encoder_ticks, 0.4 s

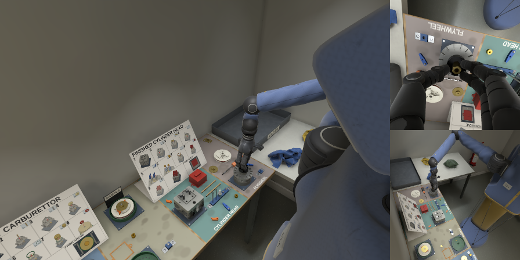R joints 88 107 -112 117 -67 -11 22, 330 -728 132, 1 0 -100, 24 97 0, 22, tips 0 -23 177, 15 22 178, -15 22 178. Torso joints 911. Camera 208 230 1042, 32 -74 -59, -93 -37 -3
3046,3269,773,3379,1284,1928,2293,22,0,-23,177,15,22,178,-15,22,178,911

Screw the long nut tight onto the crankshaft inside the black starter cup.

3015,3262,795,3381,1294,1930,1797,23,0,-23,177,15,22,178,-15,22,178,910
